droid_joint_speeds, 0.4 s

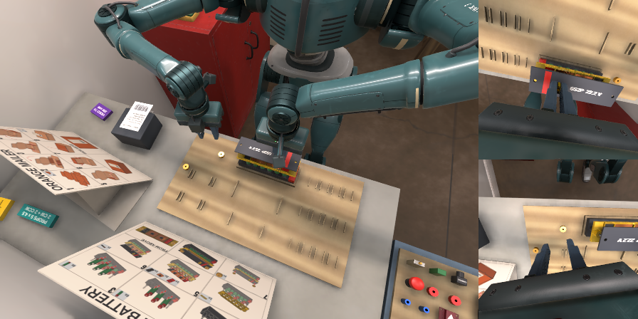R joints 87 50 -87 119 -91 91 -125, 389 -180 141, 0 1 -100, -24 97 1, 34. L joints 113 16 -117 109 -74 64 83, 381 30 132, 0 0 -100, -1 -100 0, 7. Torso joints 398. Base. Camera 663 97 701, -37 -26 -89, -38 92 -11

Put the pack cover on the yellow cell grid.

[0.00, 0.00, 0.00, 0.00, 0.00, 0.00, 0.00, 0.69, -0.01, 0.00, -0.01, 0.00, -0.01, -0.01, 0.01, 1.00, 0.000, 0.000, 0.000, 0.000]
